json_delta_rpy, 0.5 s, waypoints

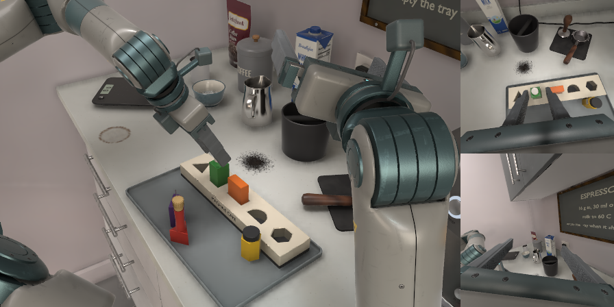R 527 -365 387, 76 65 -7, 61 -74 -29, 128. L 555 -134 118, 47 -14 -87, -27 -96 0, 46. Camera 17 -610 619, 63 52 -58, 62 -78 -1

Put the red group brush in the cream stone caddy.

{"right": {"position": {"x": -0.2, "y": -0.3, "z": 0.1}, "rotation": {"roll": -0.1, "pitch": 0.0, "yaw": 0.0}}, "left": {"position": {"x": -119.5, "y": -25.4, "z": 22.3}, "rotation": {"roll": 0.0, "pitch": -0.1, "yaw": -3.6}}}
